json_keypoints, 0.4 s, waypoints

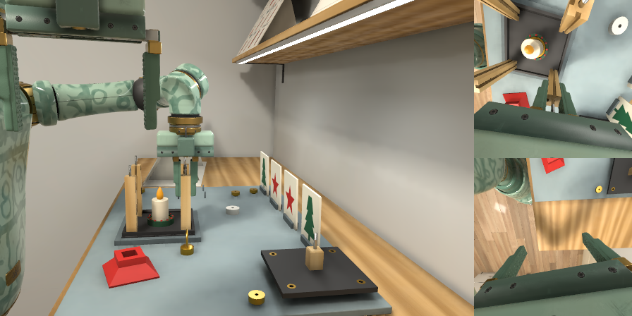R 362 -301 293, -1 1 -100, 98 18 -1, 110. L 466 74 115, 0 0 -100, 100 0 0, 19. Base. Camera 447 -678 322, 16 97 -18, 99 -16 2
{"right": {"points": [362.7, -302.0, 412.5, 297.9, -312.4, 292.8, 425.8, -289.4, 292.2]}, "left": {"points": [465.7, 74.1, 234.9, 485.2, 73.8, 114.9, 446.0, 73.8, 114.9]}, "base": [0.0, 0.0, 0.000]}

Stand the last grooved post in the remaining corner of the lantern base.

{"right": {"points": [362.9, -301.9, 412.4, 298.1, -312.4, 292.7, 426.0, -289.3, 292.0]}, "left": {"points": [465.1, 74.5, 234.9, 490.7, 74.0, 115.0, 440.4, 74.1, 114.8]}, "base": [0.0, -0.6, 0.000]}
